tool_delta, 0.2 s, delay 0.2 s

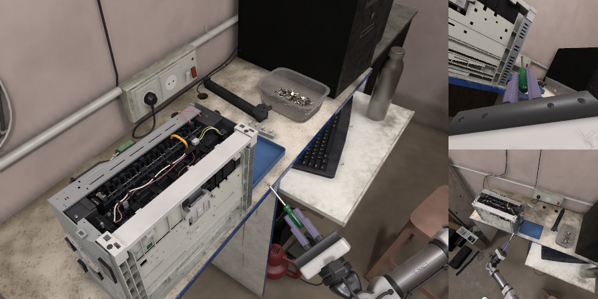R 147 687 487, -56 -32 76, 75 -59 30, 15. Camera 1521, -1 70 71, 100 1 0

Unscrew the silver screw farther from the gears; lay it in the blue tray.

R454519517496497499485
